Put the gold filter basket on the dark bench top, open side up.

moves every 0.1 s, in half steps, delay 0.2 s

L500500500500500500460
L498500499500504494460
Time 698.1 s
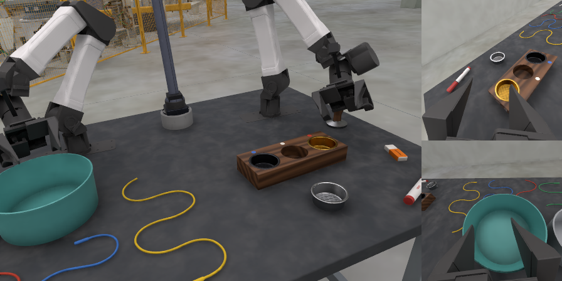C527 R412571384556553436425499434075 L571572418476542412415534539075

L496498501499512485460
L497496501500520470480
L496494501500530460500
L495494502500534451500
L490496503502538448500
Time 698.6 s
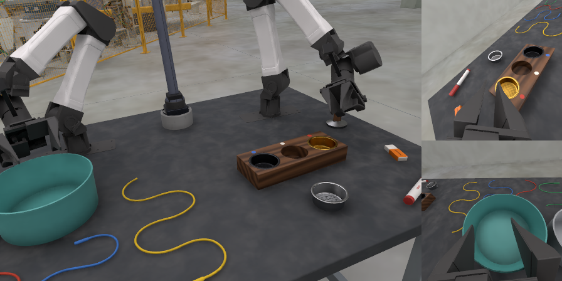C527 R412571384556553436425499434075 L570571419473545415427548549022

L489498502502538448500
L491502501502538448500
L490504503502538448500
L490504503502538448500
L490502503502538448500
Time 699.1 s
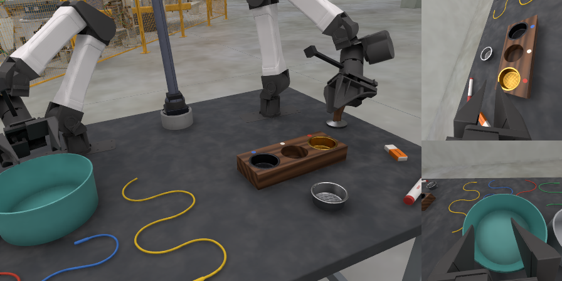C527 R412571384556553436425499434075 L567571420470558425473571565022

L491500501500540445500
L493498502499538444500
L493498502499538444500
L493500502499538444500
L496500501499540444500
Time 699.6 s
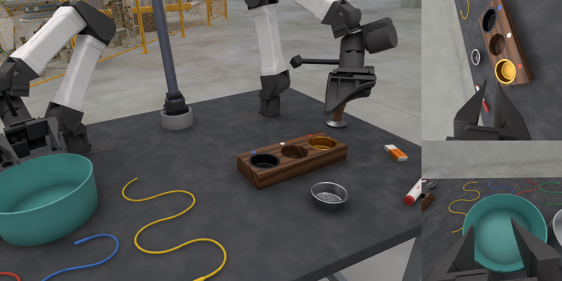C527 R412571384556553436425499434075 L565573421475571435526570567022

L496502501499540444500
L497502501499540444500
L498500499496538446500
L501502498496538446500
L499506497497540444500
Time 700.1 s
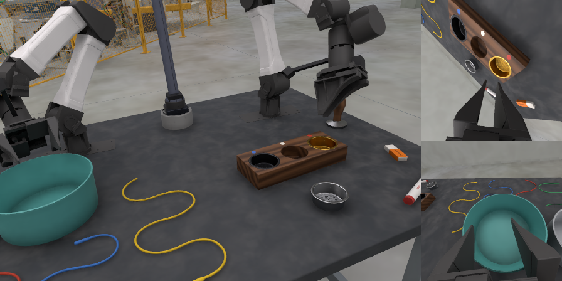C527 R413571384556553436425499434075 L563575422488580441573548550022

L497512501499540444500
L499514502499536449500
L499512502499532455500
L500512500498526463500
L497512501498516476500
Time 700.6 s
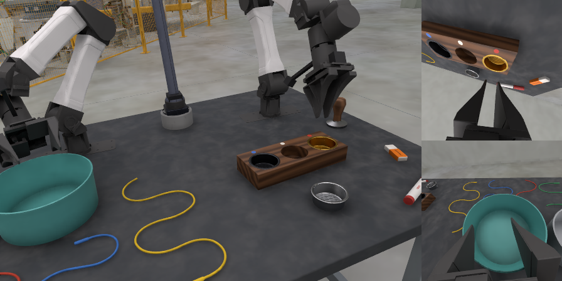C527 R412571384556553436425499434075 L563577422504581442597511522022

L498510499498508487500
L498506499
hold
hold
L503504499
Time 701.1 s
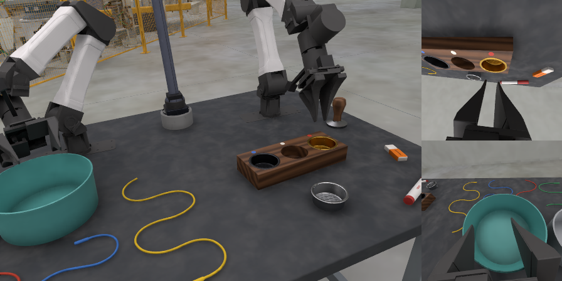C527 R412571384556553436425499434075 L562579422508580441599501515022

L502512488503500499500
L504524476504500499500
L505544468508500501500
L508554465506500502500
L506558470
L504558482503500499500
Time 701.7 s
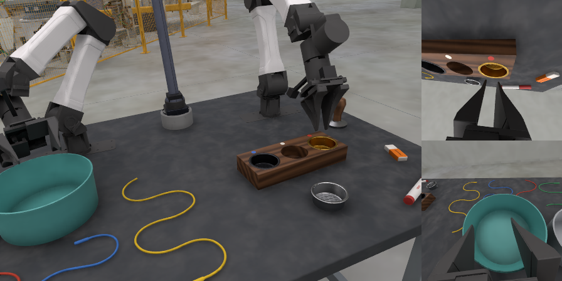C527 R412571384556553436425499434075 L563586418506583445599502514022

L501550496
L499540502
L499526502
hold
hold
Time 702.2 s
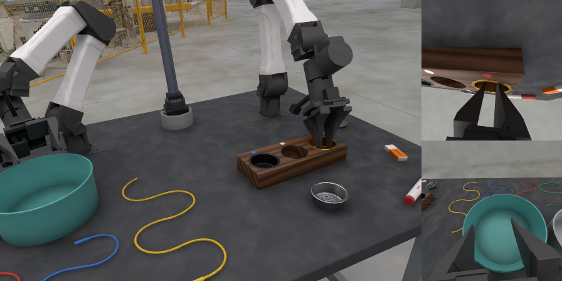C527 R412571384556553436425499434075 L564595415507584445599502514022

hold
L499506502502500501523
L500504500
L500500500
L501494498
L501474498500500500500
L499452497498500499500
L499436496
L501430498
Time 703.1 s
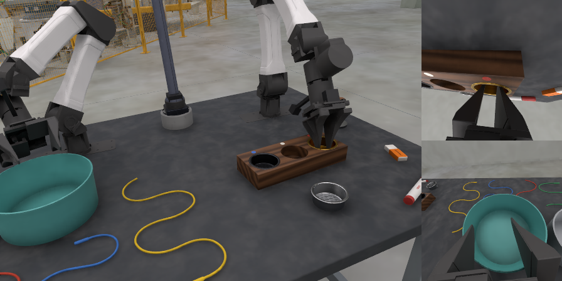C527 R412571384556553436425499434075 L564594416506584447599502514043

L494440498496500499500
L492454499
L492470499
hold
hold
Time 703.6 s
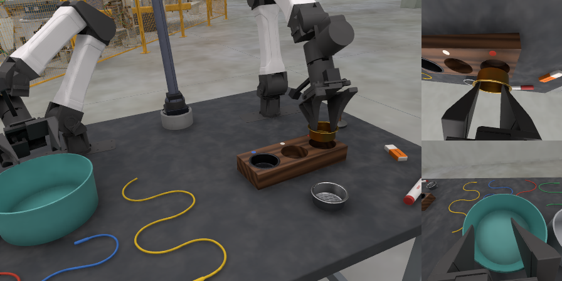C527 R413571384556553436425499434075 L562583416506584446599502514043

L500486494
L498486495496500499500
L483490500496506499500
L465494509496512499500
L441498517498518499500
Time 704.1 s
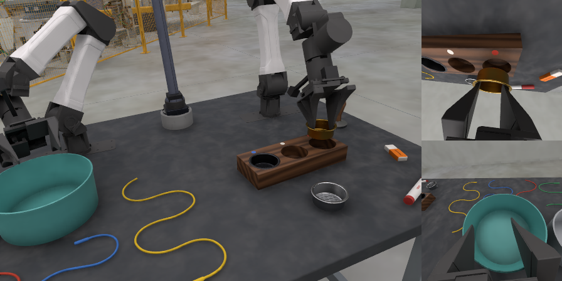C527 R412571384556553436425499434075 L561582416505584446599502512043

L424502524501524498500
L410502525503528499500
L403502527503530499500
L403500527502530501500
L403500529503530499500
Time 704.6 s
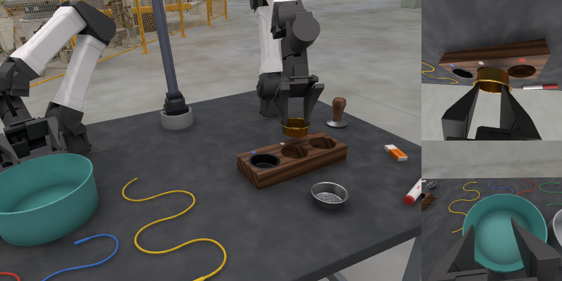C527 R412571384556553436425499434075 L542581420493583445600502491043

L403502529503530499500
L405504530503530499500
L407508528503530499500
L406514526501530498500
L403524521501526498500
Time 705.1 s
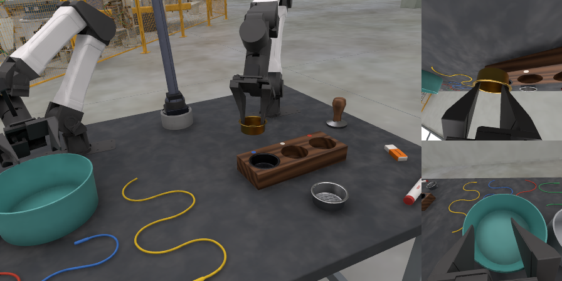C527 R412571384556553436425499434075 L519581426479583449593502464043

L406532513498520499500
L426550510
L451564506
L476568506500500500500
L490560505
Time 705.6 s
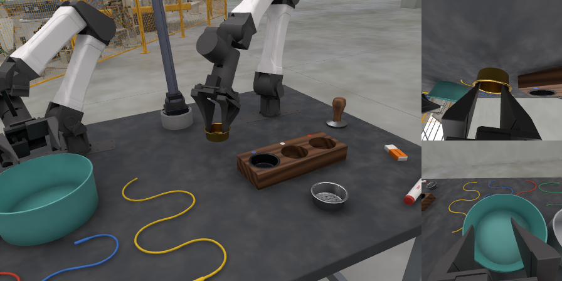C527 R412571384556553436425499434075 L500590429472583453587501450043

L499544504
L499530502
L500518500
hold
hold
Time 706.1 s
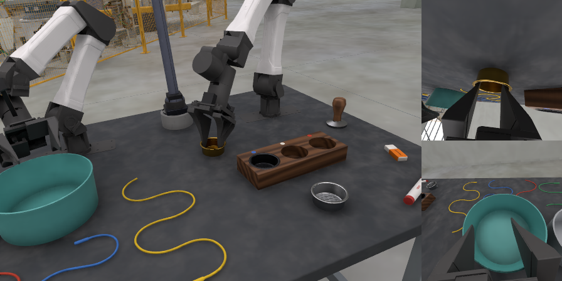C527 R413571384556553436425499434075 L498598429470582452587502450043

hold
L506516508504498495490
L504514506504498495490
L503508503504498495489
L503496499
L499472496
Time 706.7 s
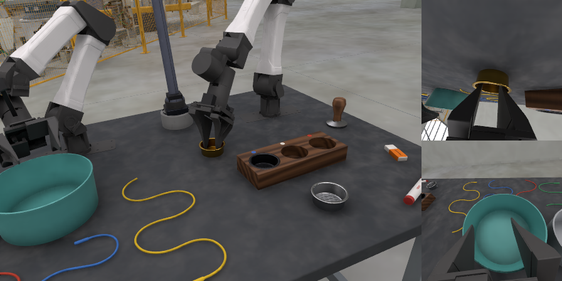C527 R412571384556553436425499434075 L498599429471583452587501450032

L496448494500500500500
L497424497
L499418504
L501438504
hold
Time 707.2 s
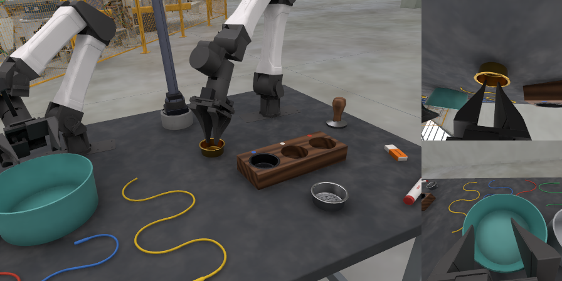C527 R412571384556553436425499434075 L498590430473584454587501450022

L499488502
hold
L498488499497500501540
L501472504497500501540
L504452512497500501540
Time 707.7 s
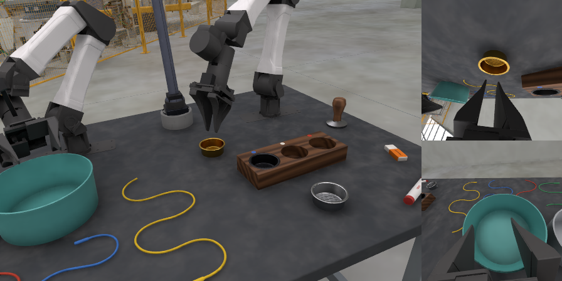C527 R412571384556553436425499434075 L499586430472584454587501450024

L513436524
L518432532
L520440535
L518454532
L512472521
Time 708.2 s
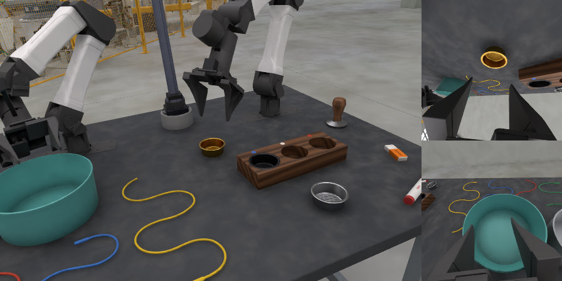C527 R412571384556553436425499434075 L502575436472584453587501450075

hold
hold
hold
hold
hold
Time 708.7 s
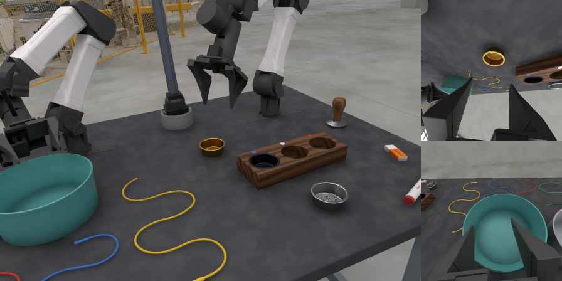C527 R412571384556553436425499434075 L504572439472584454586501450075

hold
hold
hold
hold
hold
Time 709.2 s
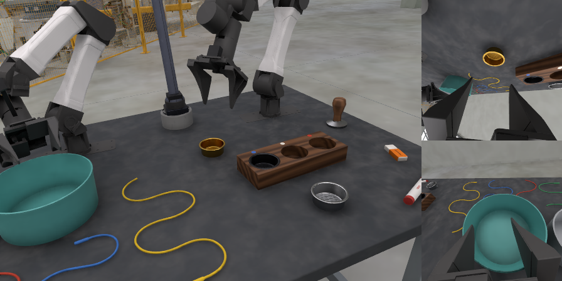C527 R412571384556553436425499434075 L504572439472584454586501450075

done
